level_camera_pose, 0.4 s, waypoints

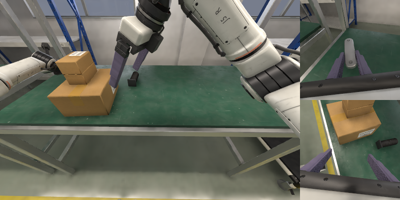R -80 160 313, -46 86 22, 43 0 90, 118. L -580 301 638, -42 53 74, 87 0 50, 35. Camera 359, 0 67 75, 100 0 0
R480540328454586522543500590118 L355575409458553574587500550035

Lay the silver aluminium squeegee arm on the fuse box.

L366539397470552580593500536000
